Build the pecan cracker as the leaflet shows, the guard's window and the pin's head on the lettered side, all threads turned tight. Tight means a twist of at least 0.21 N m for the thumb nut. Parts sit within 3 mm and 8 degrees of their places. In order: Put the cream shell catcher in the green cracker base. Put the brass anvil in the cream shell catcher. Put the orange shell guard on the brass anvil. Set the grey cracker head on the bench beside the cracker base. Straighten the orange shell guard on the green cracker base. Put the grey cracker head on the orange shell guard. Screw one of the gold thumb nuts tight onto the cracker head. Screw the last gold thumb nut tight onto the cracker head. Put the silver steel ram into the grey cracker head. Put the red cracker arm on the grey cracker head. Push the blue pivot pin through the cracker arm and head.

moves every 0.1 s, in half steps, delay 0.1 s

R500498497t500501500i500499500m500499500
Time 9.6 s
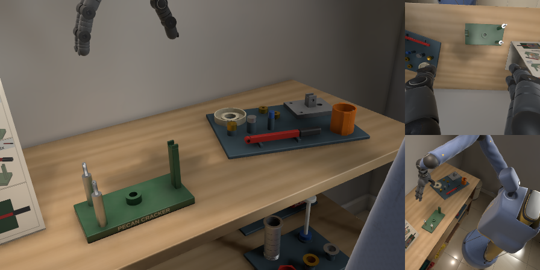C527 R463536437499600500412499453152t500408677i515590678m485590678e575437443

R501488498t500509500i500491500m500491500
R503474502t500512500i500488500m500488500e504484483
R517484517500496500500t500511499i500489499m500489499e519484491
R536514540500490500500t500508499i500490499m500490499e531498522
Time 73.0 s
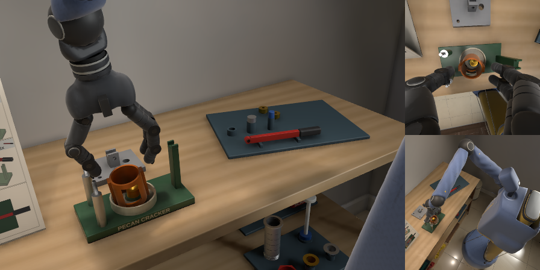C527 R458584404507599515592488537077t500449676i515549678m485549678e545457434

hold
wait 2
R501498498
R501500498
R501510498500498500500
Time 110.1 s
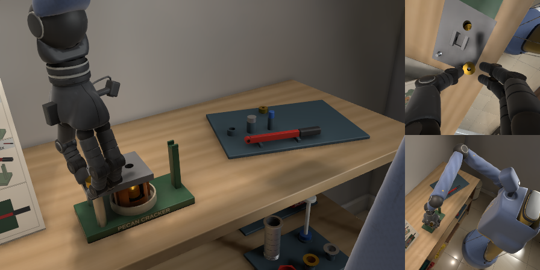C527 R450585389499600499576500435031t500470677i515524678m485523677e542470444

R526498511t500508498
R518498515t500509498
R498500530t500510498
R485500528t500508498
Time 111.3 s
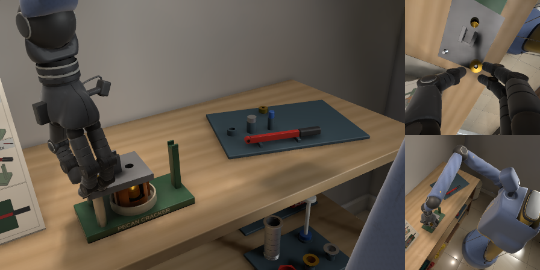C527 R444585388500600499576500435028t500475676i515529679m485522677e537472440

R529498484i500493498
R545498495i500494498m500501500
R529496511i500499500m500501500e519492518
R513498519i500501501e512494511
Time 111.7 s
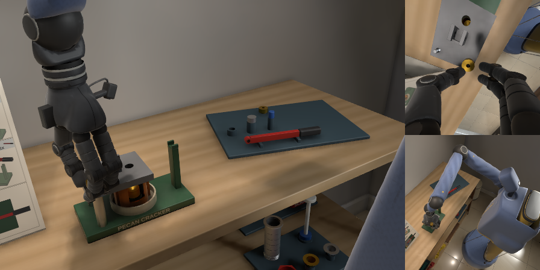C527 R448585387499600499576500435030t500470677i515522677m485524678e540470443

R517500522i500502501e513500516
R523498516t500505499e515502520
R527498510t500506499
R517498514t500508498
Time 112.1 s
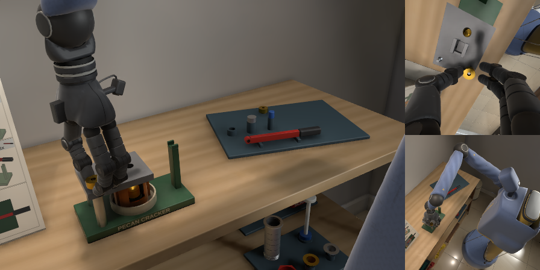C527 R452585391499600499576500435032t500469678i515524678m485524678e544470446

R498498530t500509498
R485498528t500508498
R483498503t500501500
R482498485t500498501
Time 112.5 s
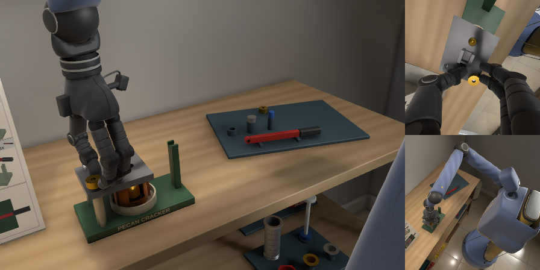C527 R450585394499600499576500435026t500478676i515524678m485528679e544470447

R474498482t500496501
R473500479m500495499
R481500472m500493499
R483498468m500494499
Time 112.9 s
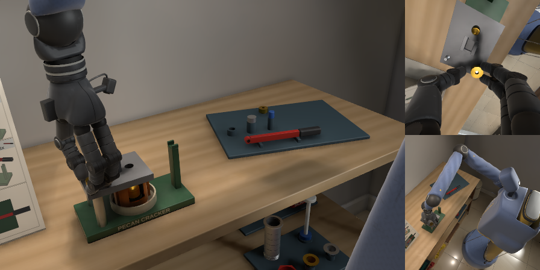C527 R446585390500600499576500435029t500474677i515529679m485524678e540471442

R477498474i500495499m500499500
R492498480m500501500
R529498484i500493498m500502500
R543496494i500494498
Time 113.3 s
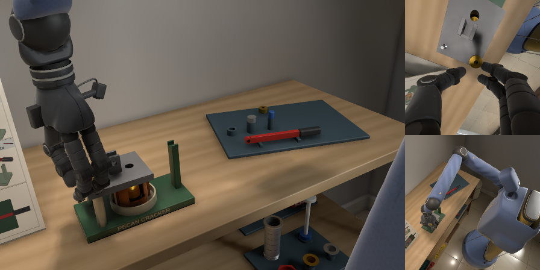C527 R447585386499600499576500435027t500474677i515524678m485524678e538471441

R529496511i500499500
R513498519
R515498520t500505499i500502501
R521498515
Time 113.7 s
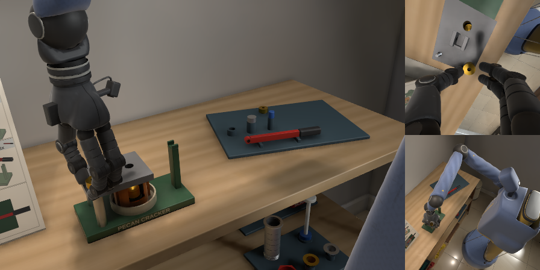C527 R450585389499600499576500435032t500470678i515524678m485524678e542471445

R525498510t500507498
R519498508t500508498
R503498510t500509497
R493498507t500509498
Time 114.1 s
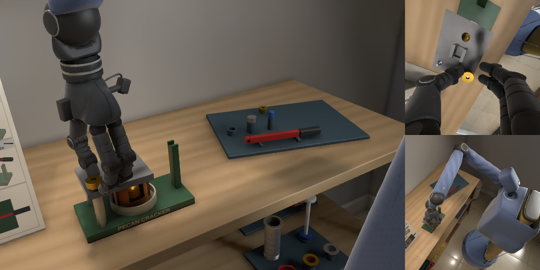C527 R452585392499600499576500435027t500475676i515524678m485524678e544471447

R493500503t500507498
Rt500504499
Rt500502499
Rt500501500
R499496504t500500499e501496498
